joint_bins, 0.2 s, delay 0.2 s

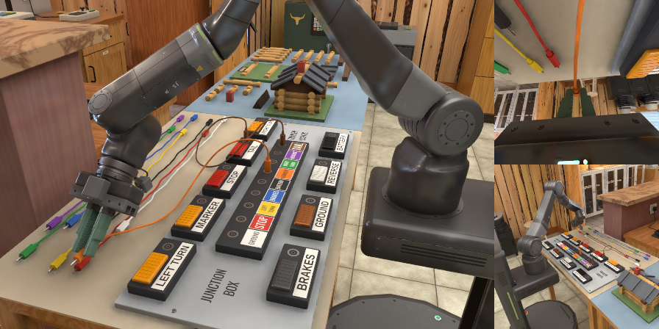R joints -27 55 67 58 44 83, 612 392 70, 10 72 -69, -99 10 -4, 13. Torso joints 369. Base. Camera 181 868 532, 26 -85 -46, -96 -30 0

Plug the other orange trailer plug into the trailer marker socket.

117 109 140 68 128 165 1 128 128 128 128
